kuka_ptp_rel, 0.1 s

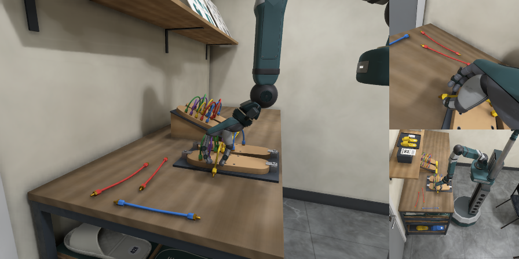R joints -25 61 120 -40 25, 484 226 48, -2 27 -96, 100 8 0, 23, tips 15 27 124, 24 66 125, 7 66 125. Torso joints 784. Base. Camera 219 822 307, 48 -84 -25, -87 -50 1

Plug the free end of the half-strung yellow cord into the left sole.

PTP_REL {A1 -0.01, A2 0.86, A3 -0.82, A4 0.35, A5 0.05}
GRIP(24.1)
